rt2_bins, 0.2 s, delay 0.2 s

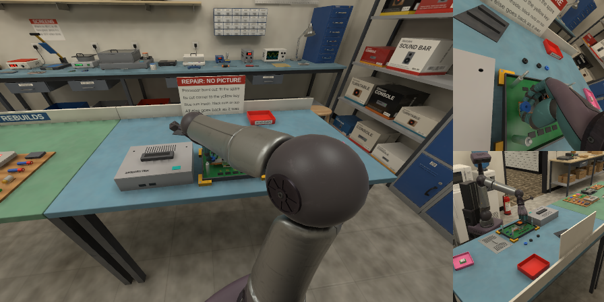R 523 -43 908, 0 0 -100, 67 -74 0, 17, tips 15 29 124, 24 62 126, 6 60 125, -9 40 58, -21 40 53. Base. Head -24 37. Camera 21 118 1341, 73 -32 -60, -41 -91 0

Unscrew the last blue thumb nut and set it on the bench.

0 128 128 127 128 128 183 249 128 128 128 128 128 128 128 128 128 127 129 128 128 129 127 128 128 128 128 128
